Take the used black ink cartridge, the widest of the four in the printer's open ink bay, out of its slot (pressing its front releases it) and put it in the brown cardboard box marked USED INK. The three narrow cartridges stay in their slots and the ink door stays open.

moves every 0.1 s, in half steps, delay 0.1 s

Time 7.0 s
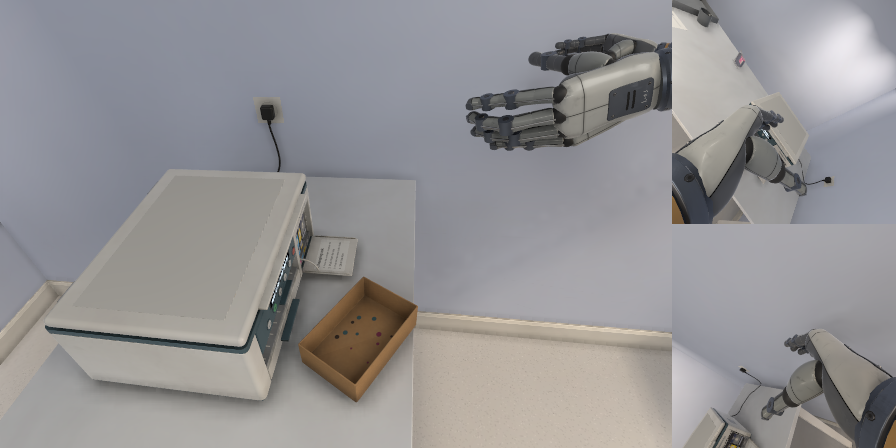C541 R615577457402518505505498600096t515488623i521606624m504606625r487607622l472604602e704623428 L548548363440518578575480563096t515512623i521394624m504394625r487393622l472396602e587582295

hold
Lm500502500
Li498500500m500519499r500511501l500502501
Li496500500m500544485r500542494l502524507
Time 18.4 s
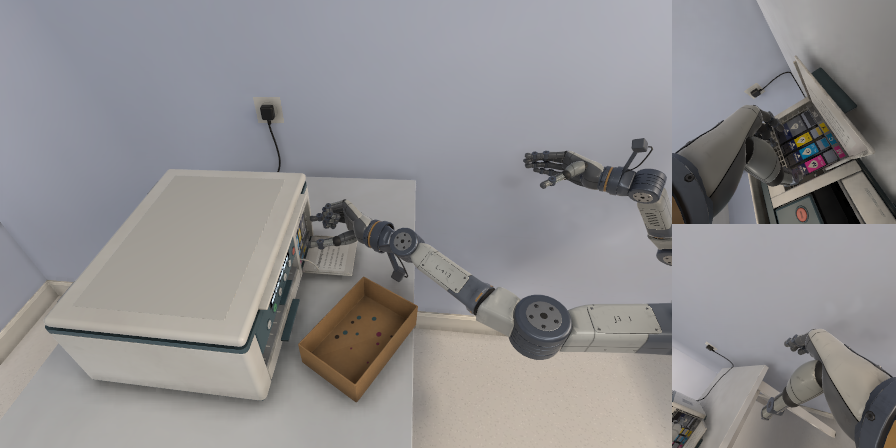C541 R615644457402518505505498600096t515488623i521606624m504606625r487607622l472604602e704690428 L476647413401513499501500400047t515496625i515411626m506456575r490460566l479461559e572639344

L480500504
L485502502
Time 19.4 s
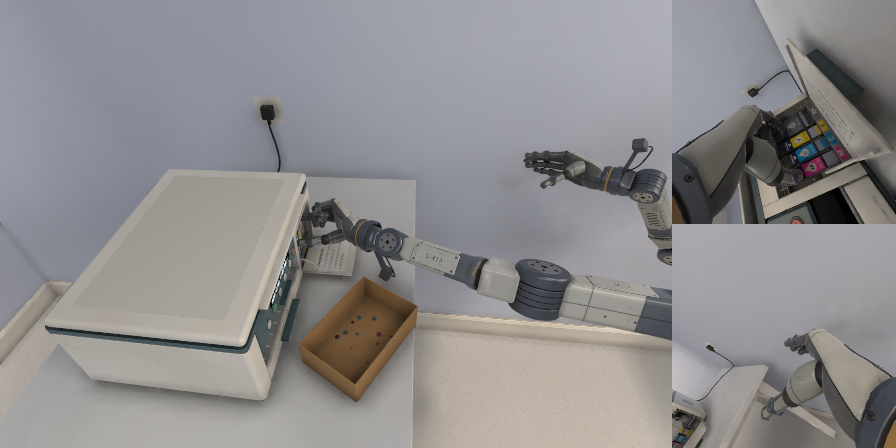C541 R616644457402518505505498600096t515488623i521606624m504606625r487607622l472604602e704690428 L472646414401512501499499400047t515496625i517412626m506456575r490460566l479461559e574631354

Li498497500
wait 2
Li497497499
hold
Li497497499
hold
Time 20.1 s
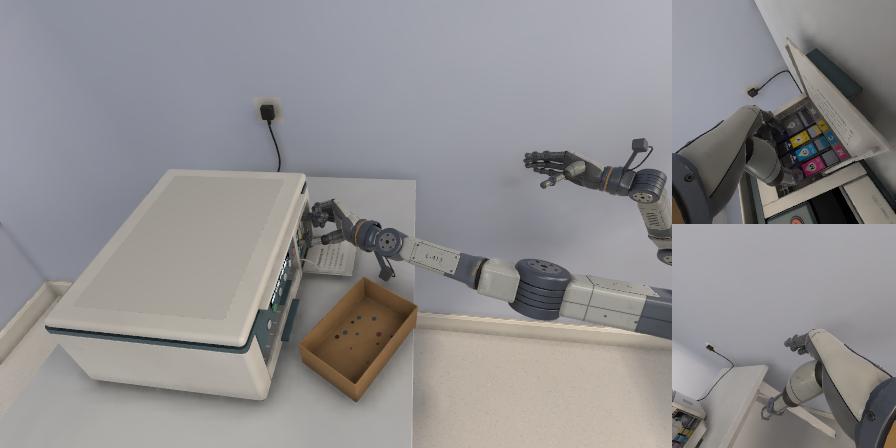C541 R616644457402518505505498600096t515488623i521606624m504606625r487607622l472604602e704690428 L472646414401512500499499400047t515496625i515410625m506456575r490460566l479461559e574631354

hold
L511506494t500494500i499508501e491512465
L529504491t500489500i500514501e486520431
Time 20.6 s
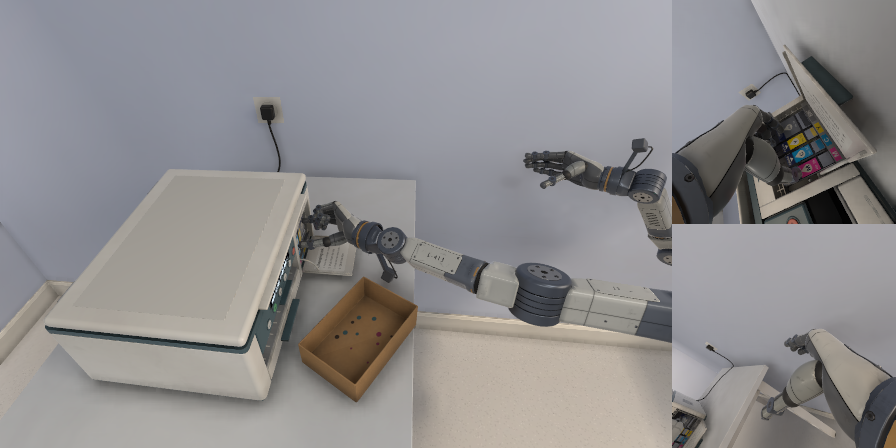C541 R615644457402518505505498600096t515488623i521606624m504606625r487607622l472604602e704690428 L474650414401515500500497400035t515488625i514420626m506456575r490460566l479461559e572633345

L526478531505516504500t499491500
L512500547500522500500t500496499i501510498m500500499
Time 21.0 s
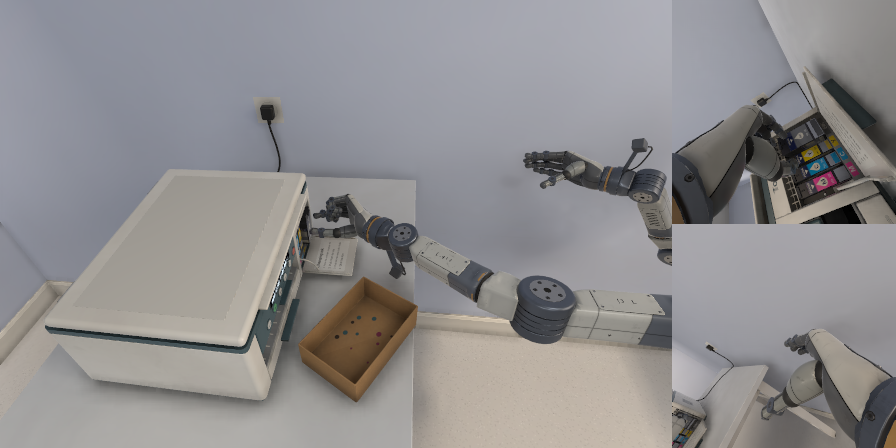C541 R615644457402518505505498600096t515488623i521606624m504606625r487607622l472604602e704690428 L479646421401512512488499401021t515479624i516431625m506456574r490460566l479461559e573631348

L500498506t501484496i501515496m500500497r500500497l500500498
Lt500499500i500498500m500499500r500500501l500501500
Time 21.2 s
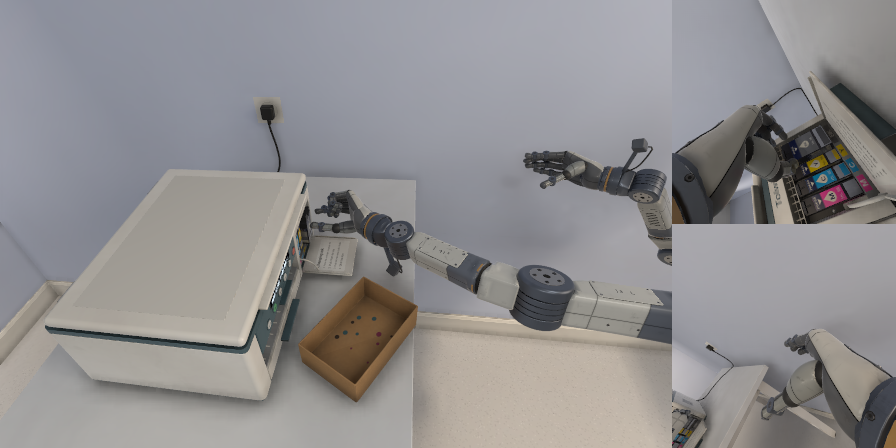C541 R615644457402518505505498600096t515488623i521606624m504606625r487607622l472604602e704690428 L479645423402512514486500401017t515476624i516433625m506457573r490460566l479461559e573630349

Lm500500502r500500501l500500501
L493504499m500500502
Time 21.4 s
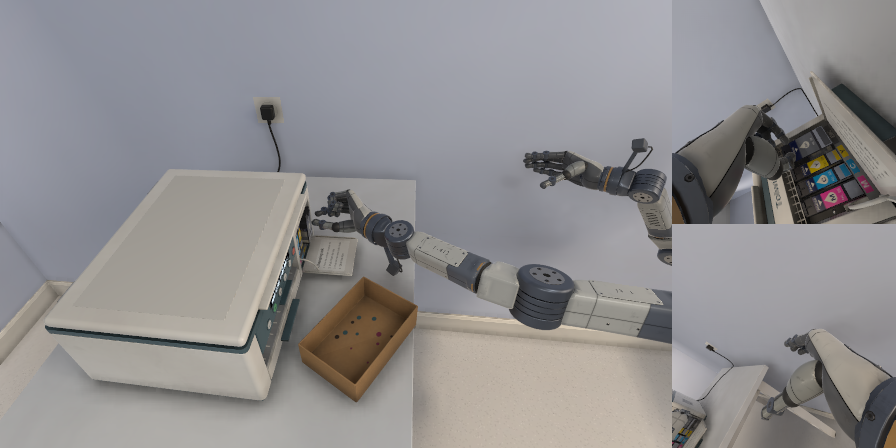C541 R615644457402518505505498600096t515488623i521606624m504606625r487607622l472604602e704690428 L480645423402512514486500401012t515472623i516435624m506456573r490460565l479461559e573630349

L481506497498502499500i499496501
L477502499500502500500
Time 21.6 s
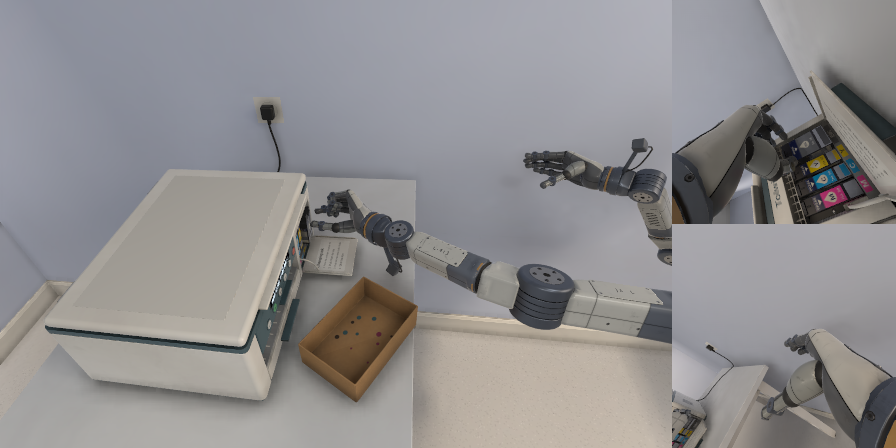C541 R615644457402518505505498600096t515488623i521606624m504606625r487607622l472604602e704690428 L478646423402513514485500401019t515477624i516430625m506456574r490460566l479461560e574630352

L480494501
L487500502
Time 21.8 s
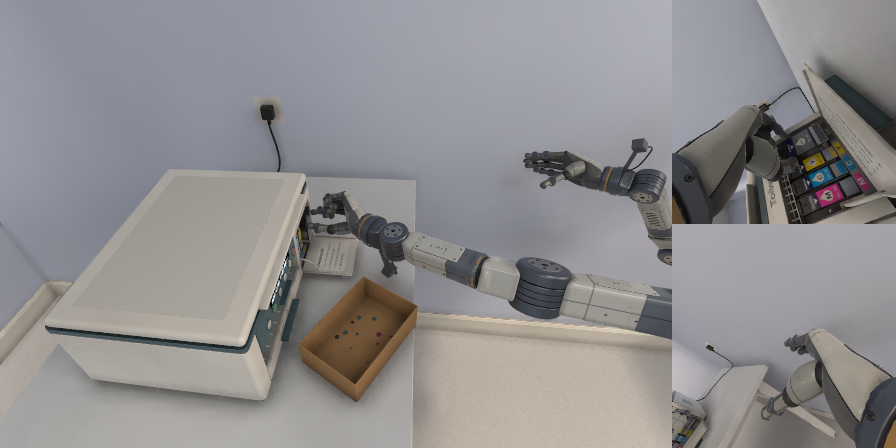C541 R615644457402518505505498600096t515488623i521606624m504606625r487607622l472604602e704690428 L476645423402512515485500401020t515477624i515428626m506456574r490460566l479461560e575631357

hold
hold
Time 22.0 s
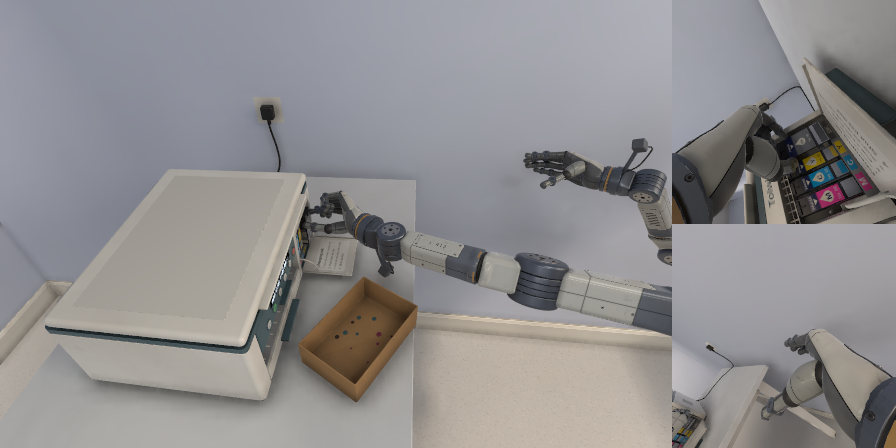C541 R616644457402518505505498600096t515488623i521606624m504606625r487607622l472604602e704690428 L475645423402512516484500401020t515479624i515431625m506457574r490460566l479461560e576632360

hold
Lt501489498i501509498m500500499r500500499l500500499
Lt502477494i503520494m500500497r500500497l500500497
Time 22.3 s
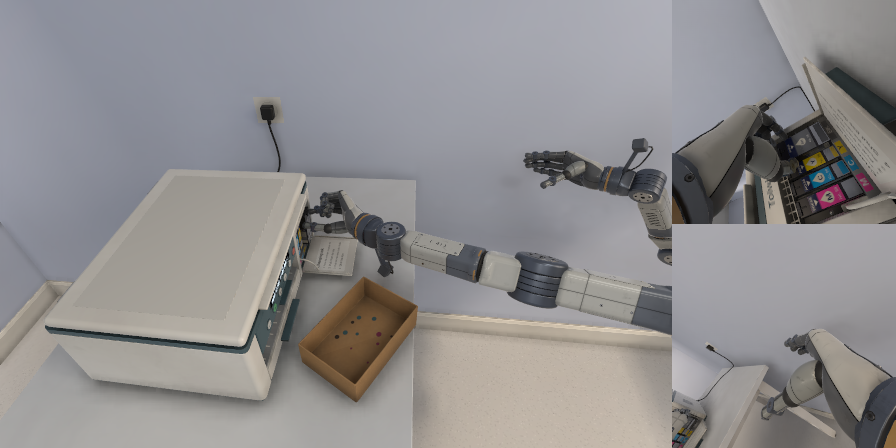C541 R615644457402518505505497600096t515488623i521606624m504606625r487607622l472604602e704690428 L475645423402512516484500401019t515478624i515431625m506457574r490460566l479461560e576632360

Lt503467489i505530488m500500497
L498500499t501476493i503524492m500500497r500500497l501500497
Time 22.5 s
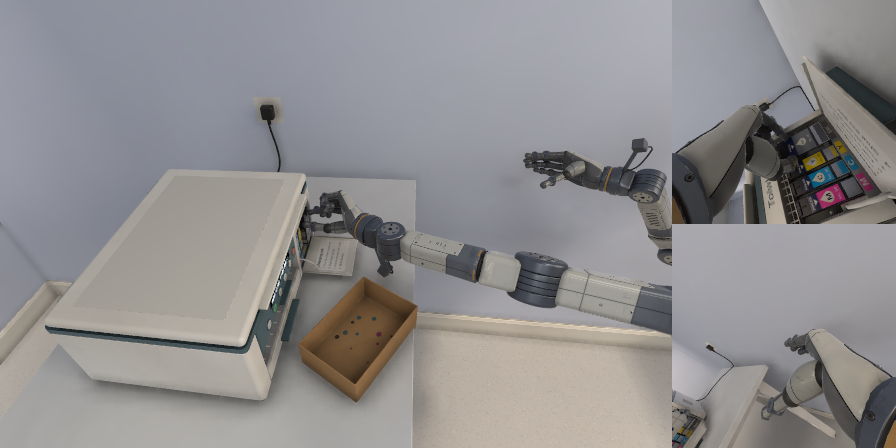C541 R616644457402518505505498600096t515488623i521606624m504606625r487607622l472604602e704690428 L475645423402512516484500401010t517471623i522436625m506457571r490460564l479461557e576632360

Lt501478492i498522491m500500497r500500497
Lt501486495i496502500m500500497r500500497l501499498
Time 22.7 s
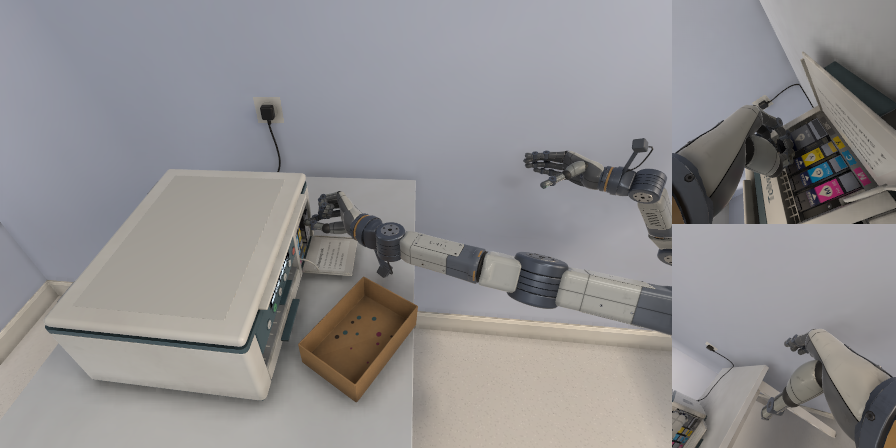C541 R615644457402518505505497600096t515488623i521606624m504606625r487607622l472604602e704690428 L474645422402512514485500401000t516463621i520453618m506456570r490460562l479461556e576632360

Lt502485494i499503499m500500497r500500497l500500498
Lt502484494i500505498m500500497r500500497l500500498
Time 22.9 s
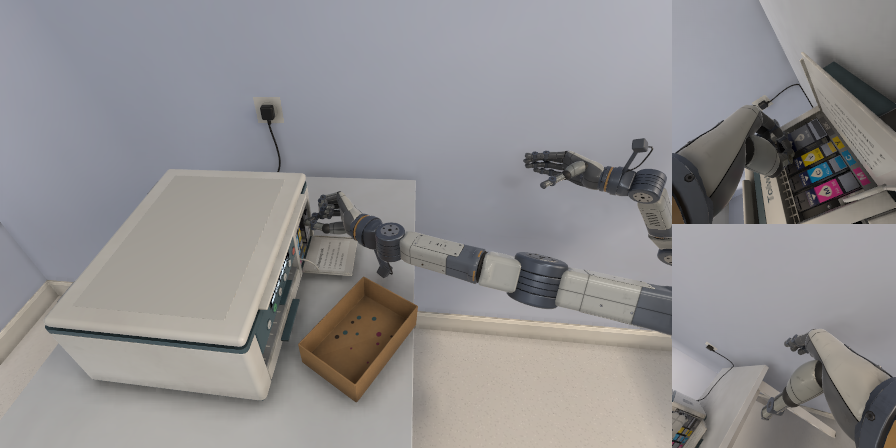C541 R615644457402518505505497600096t515488623i521606624m504606625r487607622l472604602e704690428 L474645422402512514486500401000t516463622i519453619m506456568r491460560l479460555e576632360

L506502508t502483493i501506497m500500497l500500498
Lm500500497r499499498l500499498
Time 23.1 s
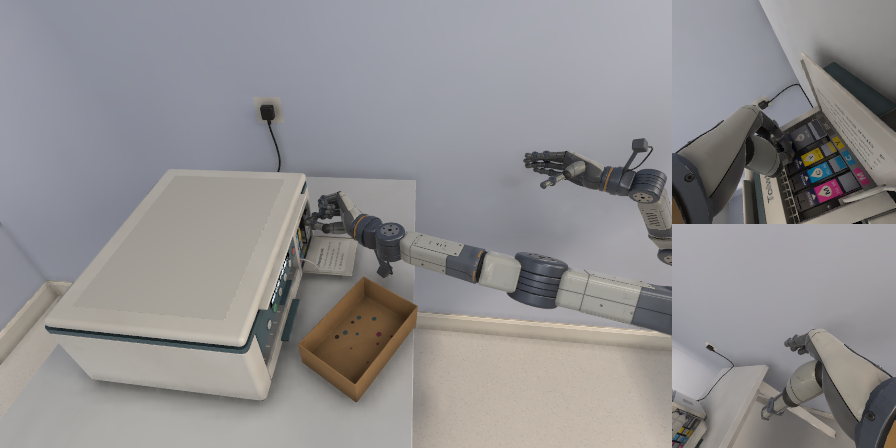C541 R615644457402518505505497600096t515488623i521606624m504606625r487607622l472604602e704690428 L474645422402512514486500401000t516463622i519453619m506456566r491460559l479460553e576632359

Lm500499498
L506500508m500499498r500499499l500499499
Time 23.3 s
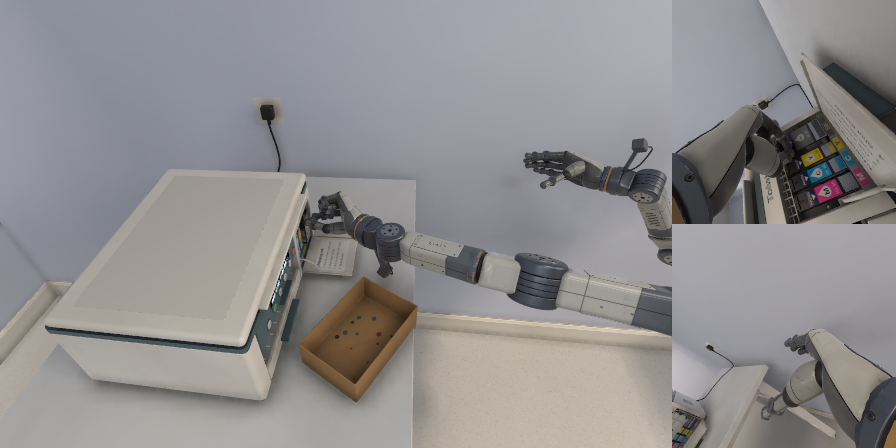C541 R615644457402518505505497600096t515488623i521606624m504606625r487607622l472604602e704690428 L474645422402512514486500401000t516463622i519453619m506456564r490459558l479460552e576632359

Lr500499499l500499499
Li500505497r500499499l500499499
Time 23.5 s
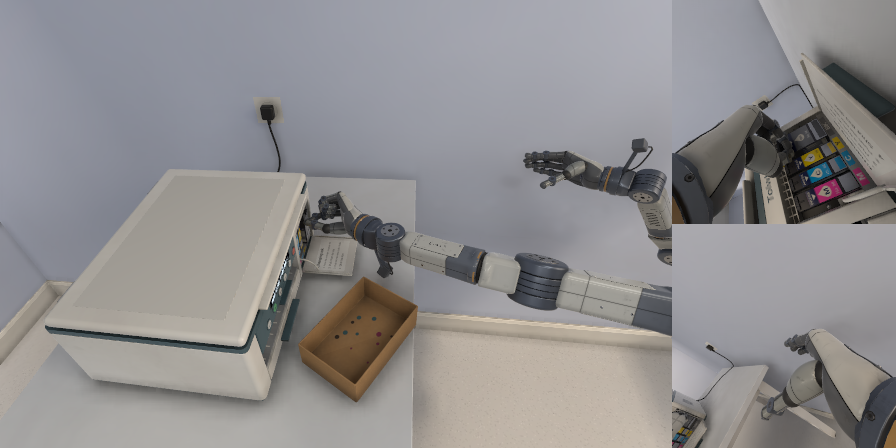C541 R615644457402518505505497600096t515488623i521606624m504606625r487607622l472604602e704690428 L475645422402512514486500401000t516463621i519453619m506455563r490459557l478459552e575632358

L500500500500500500500t502484493r500499499
Li500504497r500499499
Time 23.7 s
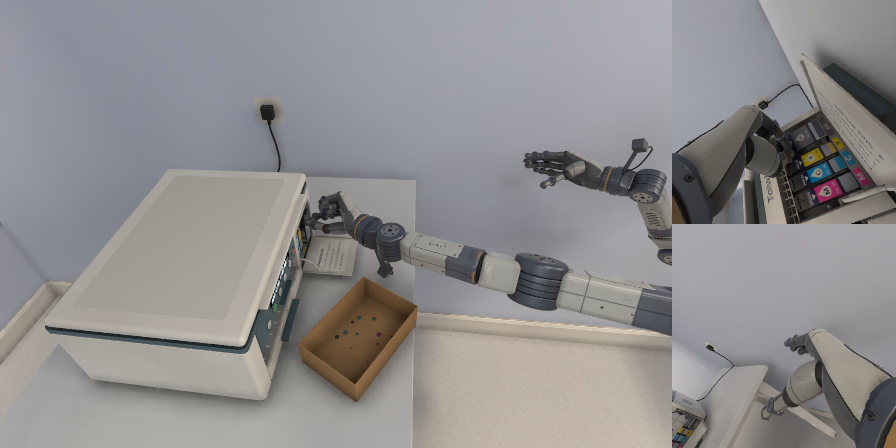C541 R615644457402518505505497600096t515488623i521606624m504606625r487607622l472604602e704690428 L474645421402512514486500401000t516462621i519452619m506455563r490458556l478458551e575632358

Lt502486493r500498499
Li501505497
Lt502488493i501505497
Lt501490495i500502498m500499499l500499499
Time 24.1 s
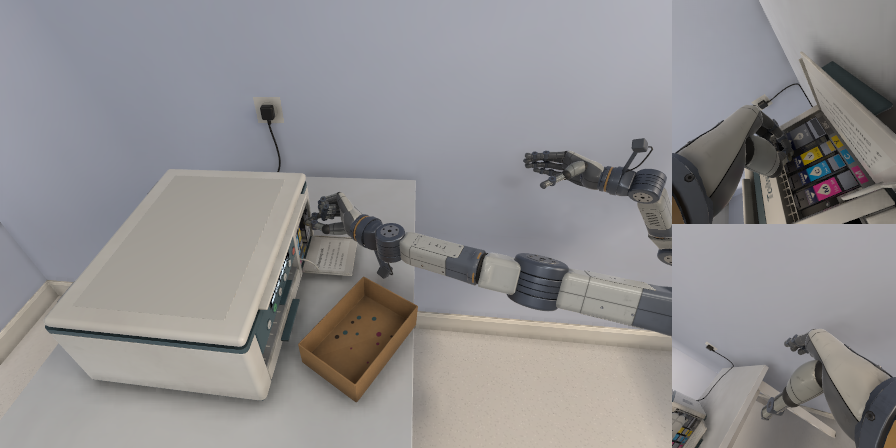C541 R615644457402518505505497600096t515488623i521606624m504606625r487607622l472604602e704690428 L474645421402512514486500401000t516461620i519451619m506455563r490457556l478458551e575632358

Lt500499499i499495502m500499497r499499498l500499498
Lt499511504i497483507m500501512r500503510l501503509
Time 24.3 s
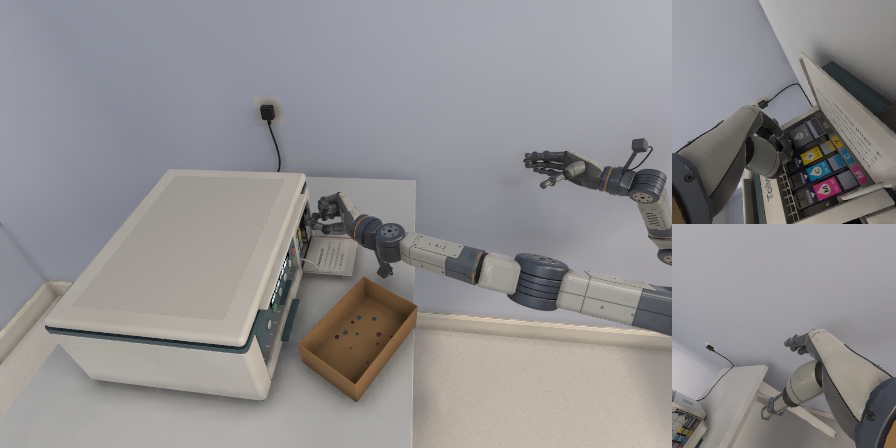C541 R615644457402518505505497600096t515488623i521606624m504606625r487607622l472604602e704690428 L474645421402512514486500401000t516461620i519450619m506455562r490456555l478457550e575632358

Li497484507
Li498490504r500502509
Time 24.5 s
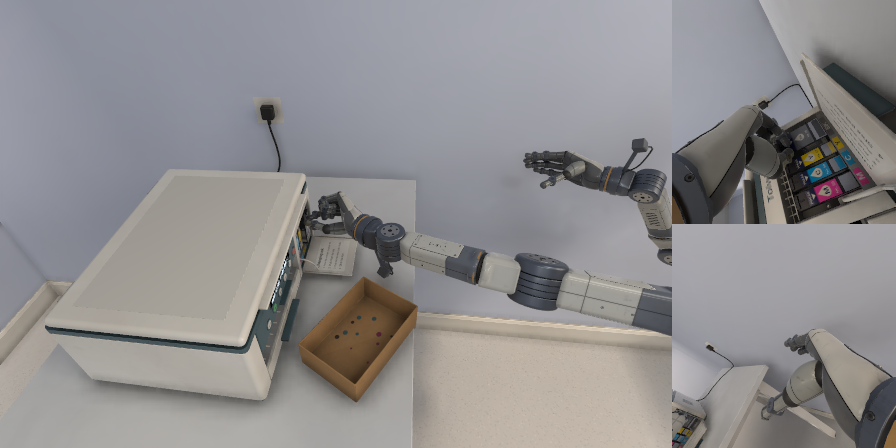C541 R615644457402518505505498600096t515488623i521606624m504606625r487607622l472604602e704690428 L475645422402512514485500401006t515469623i517440624m506457572r490460563l479461557e575632358

Li499497501
Lt500501501i499500501
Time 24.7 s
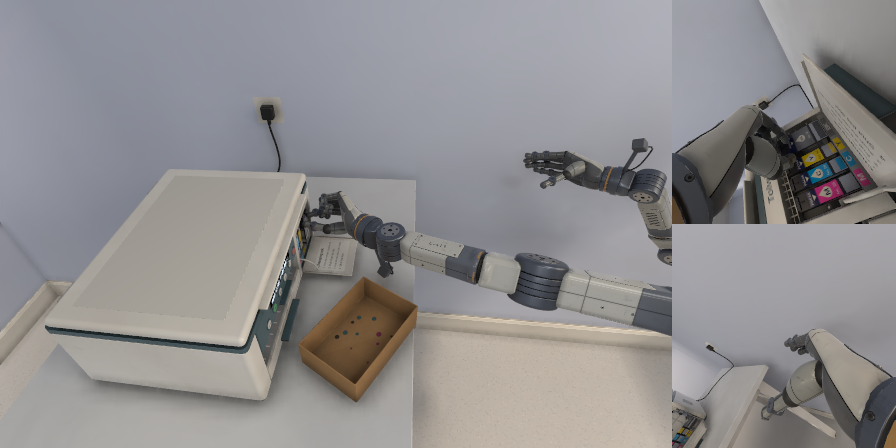C541 R615644457402518505505498600096t515488623i521606624m504606625r487607622l472604602e704690428 L475645422402512515485500401010t515472624i516438625m506456574r490460566l479461560e575632358

Li499501501
Lt500501500i500502500
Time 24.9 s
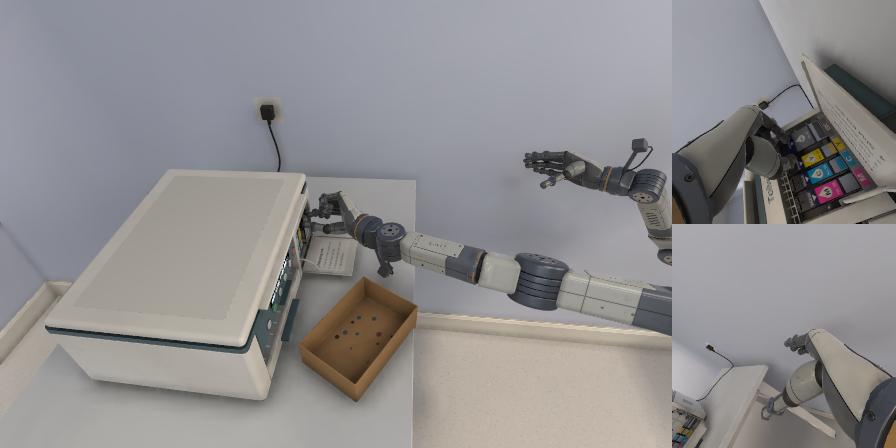C541 R615644457402518505505498600096t515488623i521606624m504606625r487607622l472604602e704690428 L475645422402512515485500401010t515472624i516438626m506456575r490460566l479461560e575632358

Li500504500
L498500499i500504500
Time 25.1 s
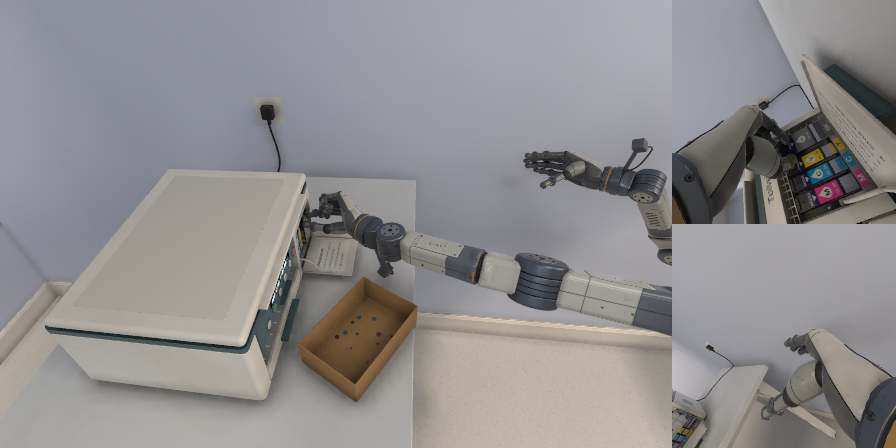C541 R615644457402518505505498600096t515488623i521606624m504606625r487607622l472604602e704690428 L475645422402512515485500401010t515473624i516441625m506456575r490460566l479461560e575632358

Lt500501500
Li500504500
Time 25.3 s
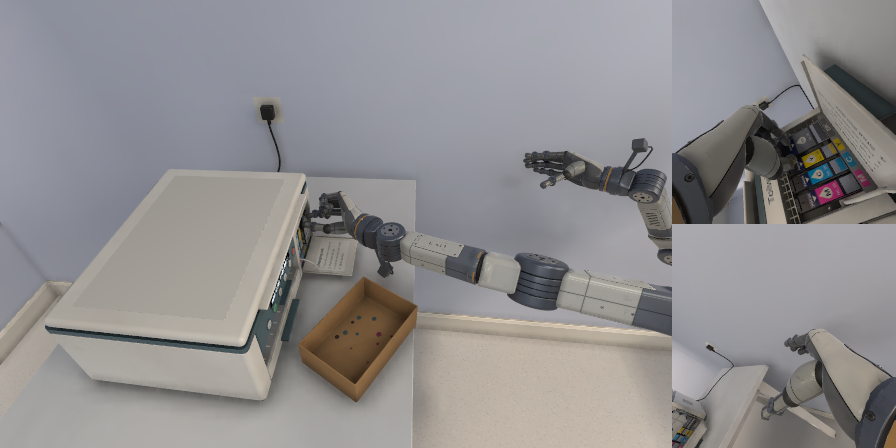C541 R615644457402518505505498600096t515488623i521606624m504606625r487607622l472604602e704690428 L475645422402512515485500401009t515473624i516442626m506456575r490460566l479461560e575632358

Li500505500
Li501506500
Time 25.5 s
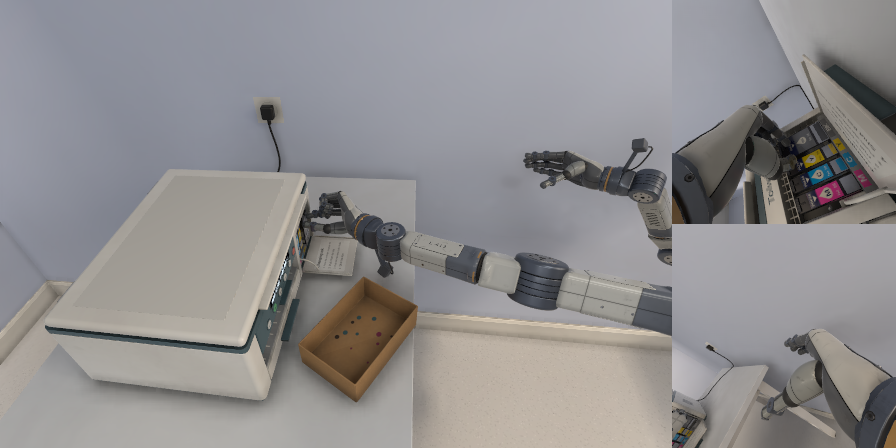C541 R615644457402518505505498600096t515488623i521606624m504606625r487607622l472604602e704690428 L475645422402512515485500401009t515474624i516444626m506456575r490460566l479461560e575632358

Lt500493499i501507497m500500499
Lt502481495i504518492m500500497r500500498l500500498
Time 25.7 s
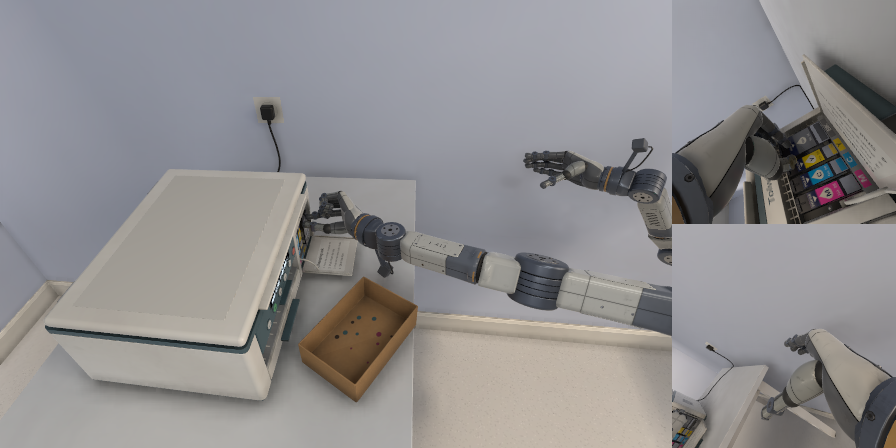C541 R615644457402518505505498600096t515488623i521606624m504606625r487607622l472604602e704690428 L475645422402512515485500401005t515472624i517449625m506456574r490460566l479461560e575632358

Lt503471490i505525486r500500497l501500497
Lt503475490i505521488m500500497r500500497
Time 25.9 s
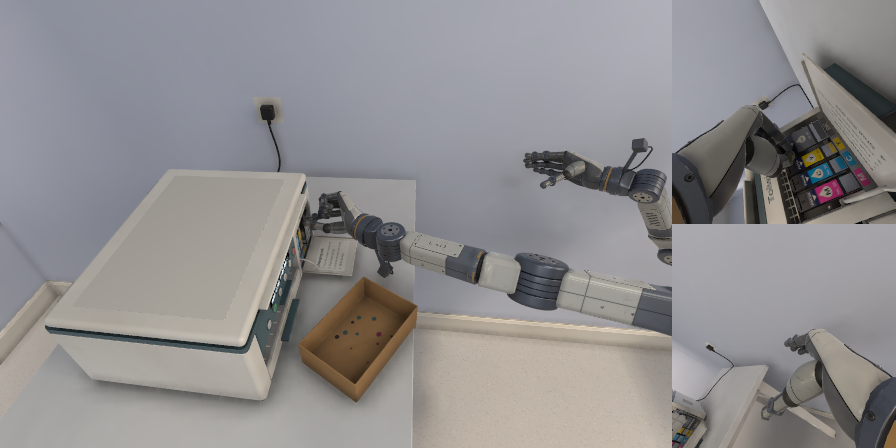C541 R615644457402518505505498600096t515488623i521606624m504606625r487607622l472604602e704690428 L475645422402512514486500401000t515465622i518455622m506456572r490460564l479461558e575632358

Lt502485494i503512493m500500497r500500497l501499497
Lt500507502i499492504m500500503r500500503l500500502
Lt500502501i499493502m500500503r500500503
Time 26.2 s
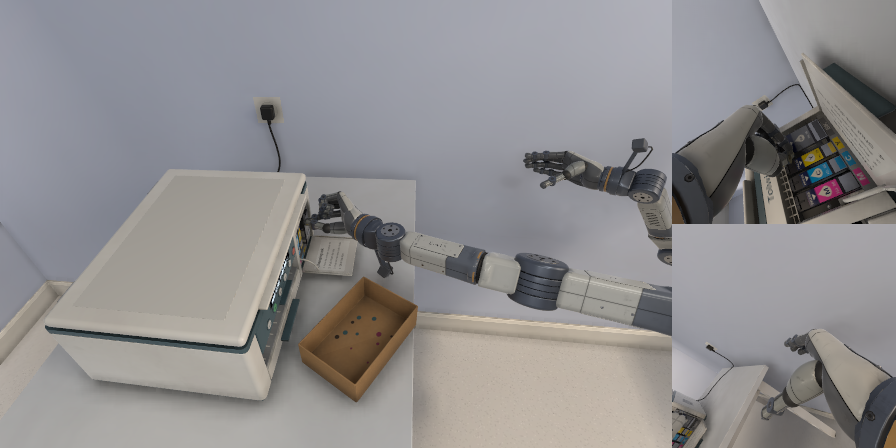C541 R615644457402518505505498600096t515488623i521606624m504606625r487607622l472604602e704690428 L475645422402512514486500401000t515464622i518455622m506456570r490460562l479460556e575632358

L502502501t500506502i498482503m500500504r500500502l500500502
L516502503t500511501i497471502m500500501r500500501l500500501
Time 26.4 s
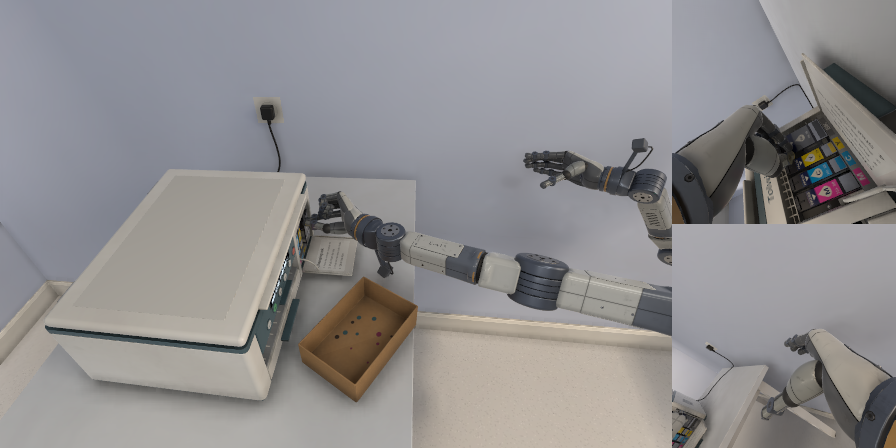C541 R615644457402518505505498600096t515488623i521606624m504606625r487607622l472604602e704690428 L475645422402512514486500401000t515467624i517452624m506456573r490460565l479461559e575632358

L533500508500502500500i497471500r500500501
L529492507i499481498
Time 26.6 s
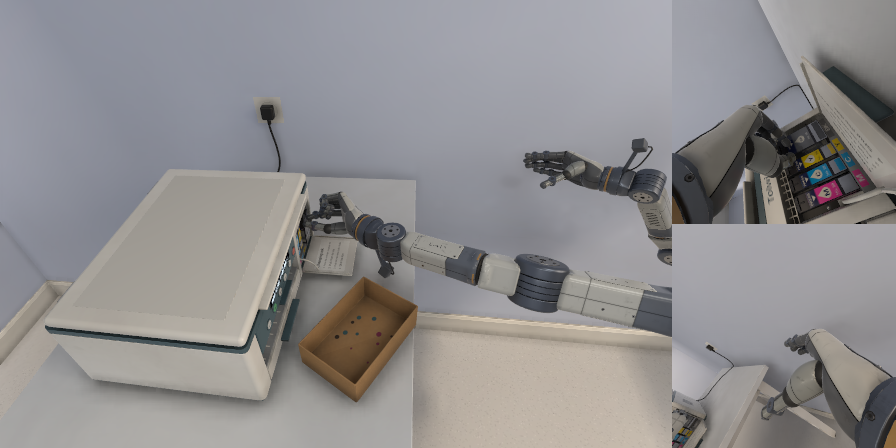C541 R615644457402518505505498600096t515488623i521606624m504606625r487607622l472604602e704690428 L477646422402512514486500401015t515474624i515432626m506456574r490460565l479461559e573630351

L514494505i500498500
L504500501500502500500i500506501
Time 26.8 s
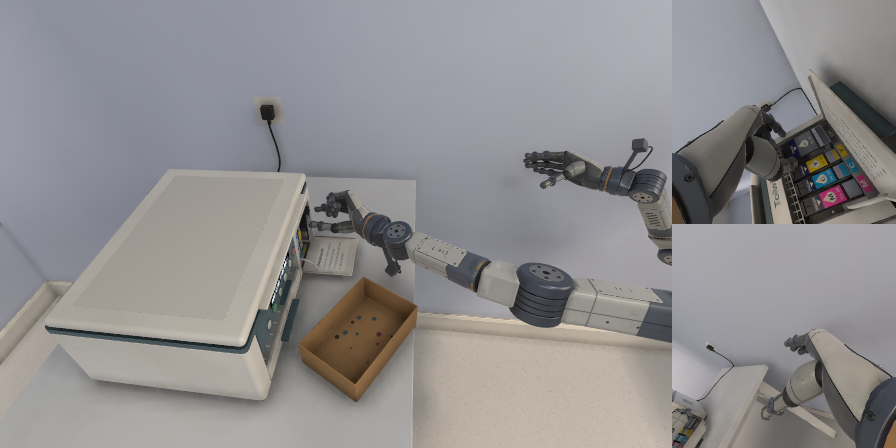C541 R615644457402518505505498600096t515488623i521606624m504606625r487607622l472604602e704690428 L479645423402512515485500401024t514478624i515421624m506456574r490460566l479461559e573630349

hold
Lt500499500i500504500
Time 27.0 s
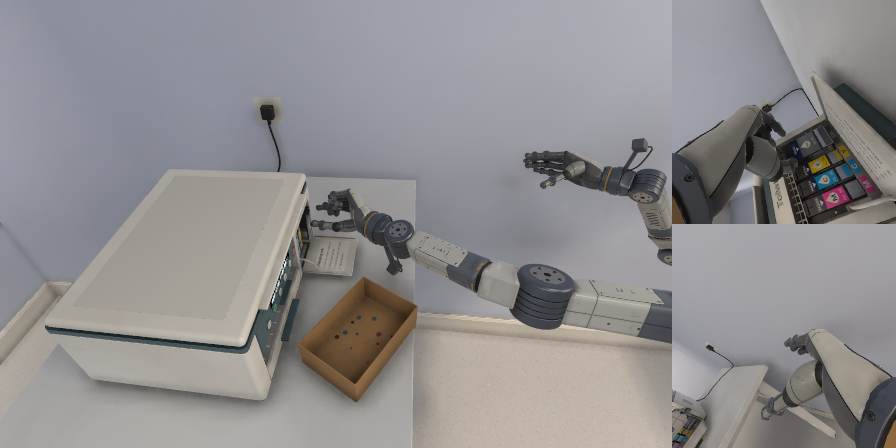C541 R615644457402518505505498600096t515488623i521606624m504606625r487607622l472604602e704690428 L480645423402512516484500401023t514478624i515426625m506456574r490460566l479461559e573630349

hold
L490500499500500503500
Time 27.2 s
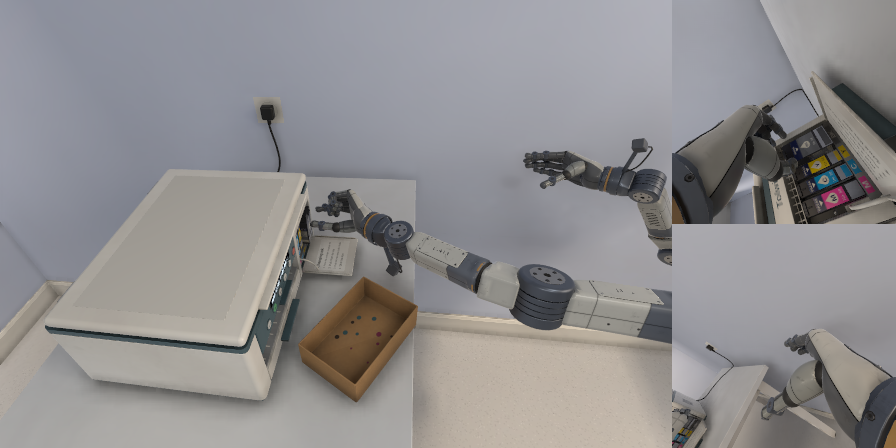C541 R615644457402518505505498600096t515488623i521606624m504606625r487607622l472604602e704690428 L480645423402512516484500401021t514478624i515428625m506456574r490460566l479461559e573630349

L476500500502500504500
L473502500
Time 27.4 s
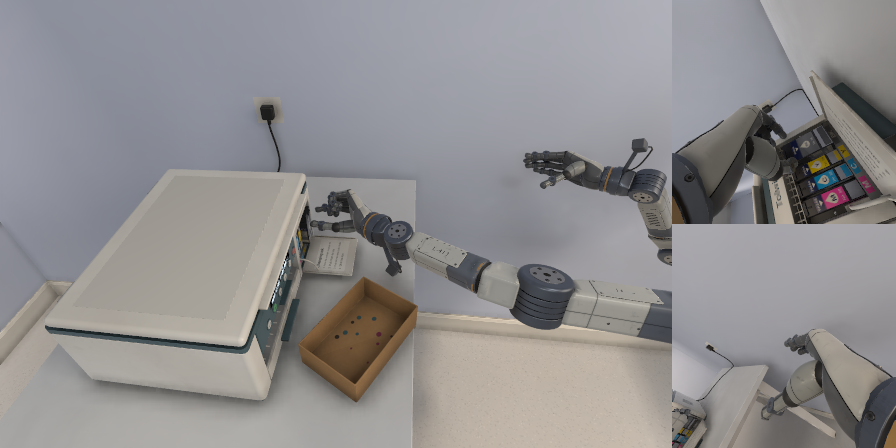C541 R615644457402518505505498600096t515488623i521606624m504606625r487607622l472604602e704690428 L478645423402511516484500401021t515478624i515428625m506456574r490460566l479461559e574631353

L480500501500502503500i500501500
L490498502
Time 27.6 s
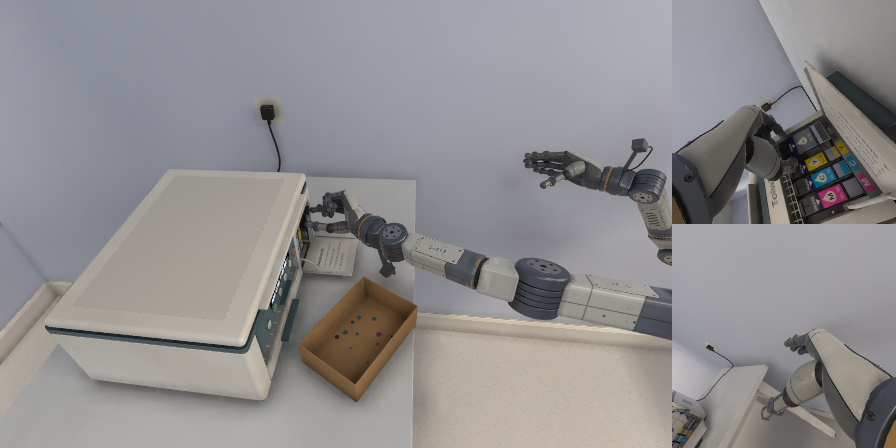C541 R615644457402518505505498600096t515488623i521606624m504606625r487607622l472604602e704690428 L476645423402510516484500401020t515478624i515429625m506456574r490460566l479461559e575633358

hold
Lt500499500
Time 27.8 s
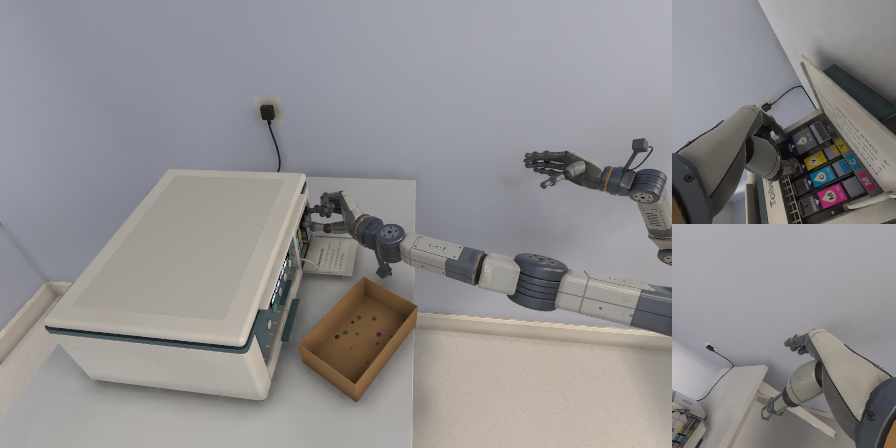C541 R615644457402518505505497600096t515488623i521606624m504606625r487607622l472604602e704690428 L475644423402509517483500401020t515479625i515432625m506456574r490460566l479461559e576634360

Li499496501
Lt500500499i499493501
L499494502t500501499i499491501
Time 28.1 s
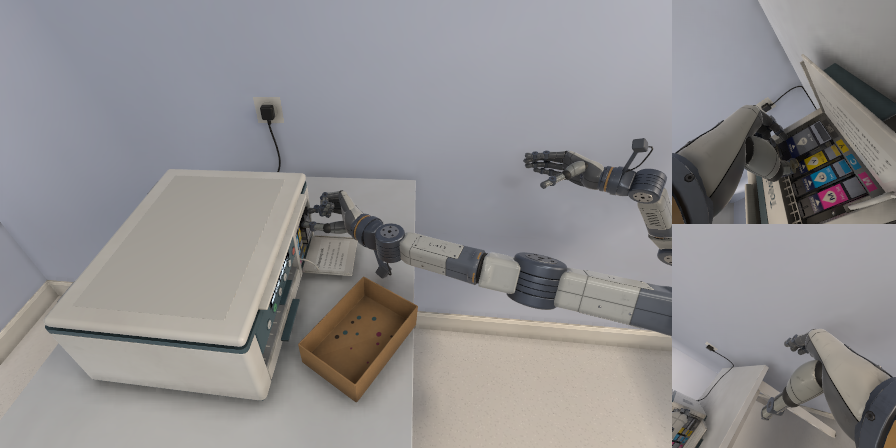C541 R616644457402518505505497600096t515488623i521606624m504606625r487607622l472604602e704690428 L475644423402509517483500401021t515479625i515432625m506456574r490460566l479461559e576634360

L499486502i499490501
L500484503t500501500i499489501
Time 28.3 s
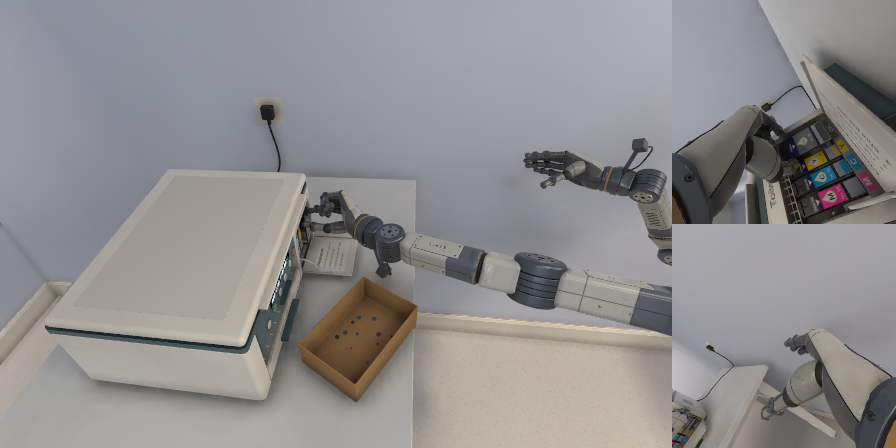C541 R615644457402518505505497600096t515488623i521606624m504606625r487607622l472604602e704690428 L475644423402510517483499401021t515480624i516432625m506456574r490460566l479461559e576633360

Li498487501
Li498487501
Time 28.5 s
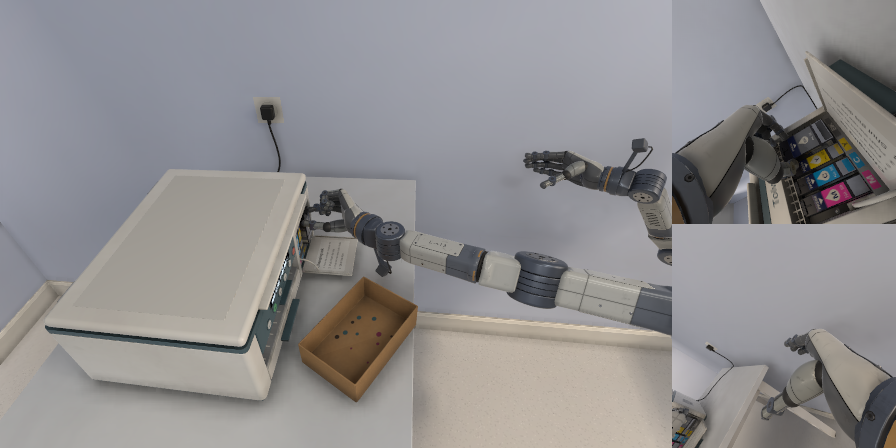C541 R615644457402518505505497600096t515488623i521606624m504606625r487607622l472604602e704690428 L475643423402510517483499401022t515481624i516431625m506456574r490460566l479461559e576632360

Li497486501
L500496503t500497500i497489501
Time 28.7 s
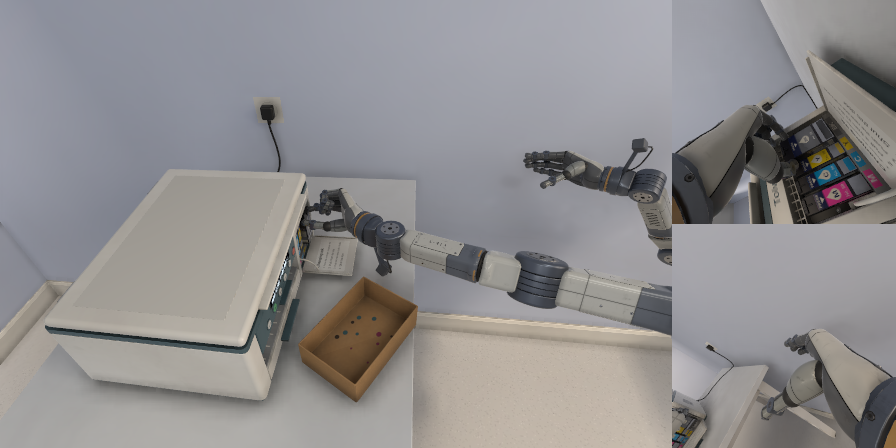C541 R615644457402518505505497600096t515488623i521606624m504606625r487607622l472604602e704690428 L475643423402510517483499401023t515481624i516431625m506456574r490460566l479461559e576632360

L499498502t500495501i498495501
L498498499t500495500i499497500
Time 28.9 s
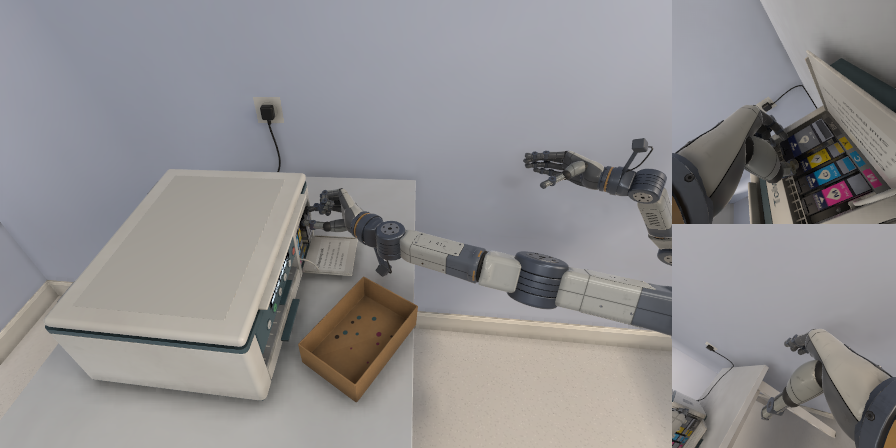C541 R615644457402518505505497600096t515488623i521606624m504606625r487607622l472604602e704690428 L475643423402510517483499401021t515479624i516431625m506456574r490460566l479461559e576632360

Lt500498500i499500500
L498498499t501489497i501510498m500500498r500500498l500500499
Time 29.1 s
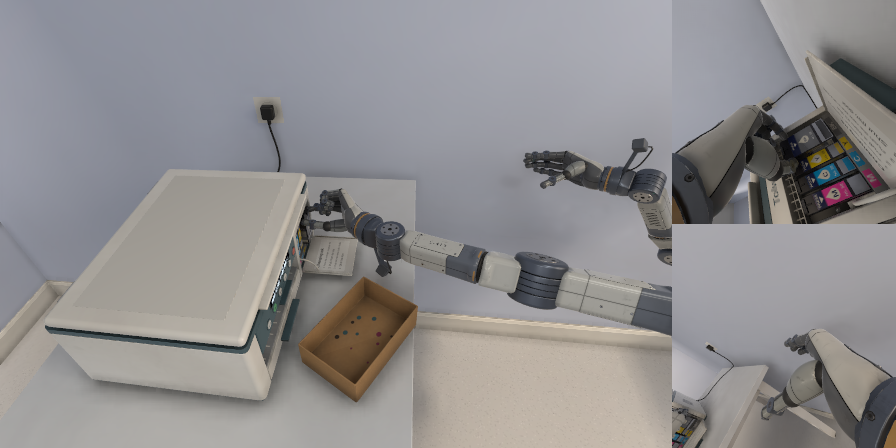C541 R615644457402518505505497600096t515488623i521606624m504606625r487607622l472604602e704690428 L475643423402510517483499401020t515478625i516430625m506456574r490460566l479461559e576632359

Lt502480495i502519495m500500497r500500497l500500497
Lt502475493i503523493m500500497r500500497l501500497
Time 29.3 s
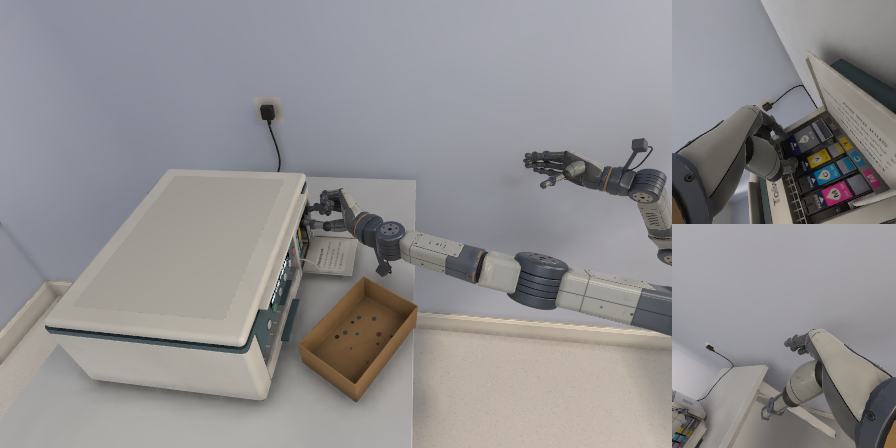C541 R615644457402518505505498600096t515488623i521606624m504606625r487607622l472604602e704690428 L475643423402509517483500401015t515475624i516433624m506456572r490460564l479461558e576632359

L500500497t501484496i501515496m500500497r500500497
L503500497t501485496i501515496m500500497r500500497l501499498
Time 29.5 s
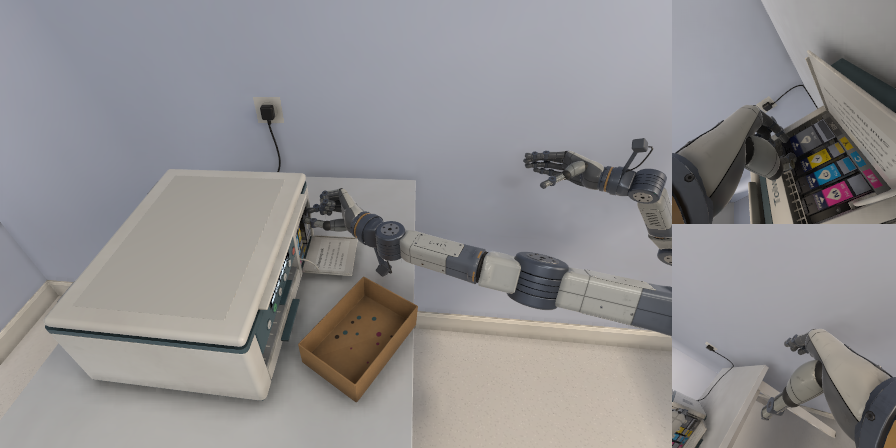C541 R615644457402518505505498600096t515488623i521606624m504606625r487607622l472604602e704690428 L475643423402509517483500401010t516471623i516436624m506456570r490460562l479461556e575632358

L505500494t501484495i502516495m500500497r500500497l500500498
L507498495t502483495i503517494m500500497r500500497l500500498
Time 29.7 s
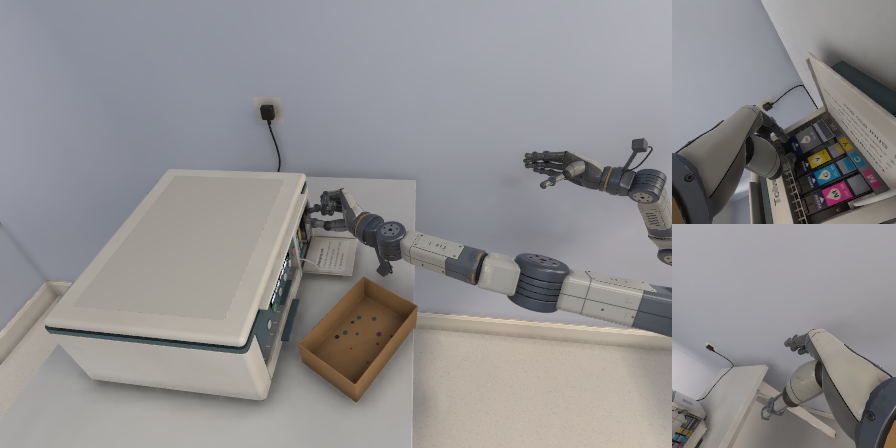C541 R615644457402518505505498600096t515488623i521606624m504606625r487607622l472604602e704690428 L476643423402509517483500401010t515470623i516436625m507456568r490460560l479460555e575631356

L511500494t502482494i503518493m500500497l500500498
L517500493t501481494i502520493m500500497r500499498l500499498
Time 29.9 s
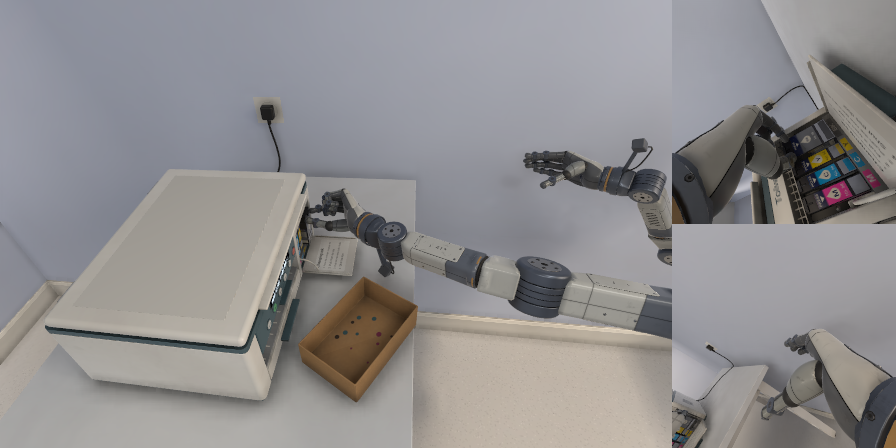C541 R615644457402518505505498600096t515488623i521606624m504606625r487607622l472604602e704690428 L477643422402509517483500401009t516470623i517436625m507456566r490460559l479461554e574630352

L521500494
L524498494t502481493i503520492m500499498r500499498l500499499
